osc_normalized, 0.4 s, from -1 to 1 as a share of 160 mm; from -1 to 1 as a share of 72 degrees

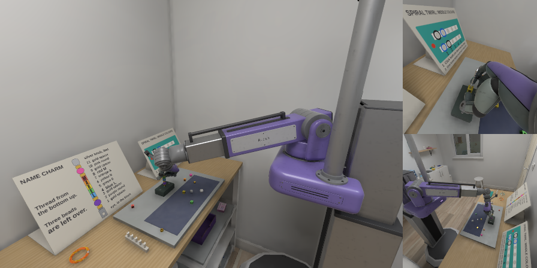R 640 234 902, 45 1 -89, 2 -100 0, 9, tips 18 28 104, 18 68 105, 7 36 86, -9 31 78, -18 32 69. Camera 37 866 1398, 49 -82 -30, -86 -51 0

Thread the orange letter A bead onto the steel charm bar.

[-0.075, -0.026, 0.016, -0.001, 0.005, 0.014, 0.80, 0.000, 0.000, 0.000, 0.000, 0.000, 0.000, 0.000, 0.000, 0.000, 0.000, 0.000, 0.000, 0.000, 0.000, 0.000]
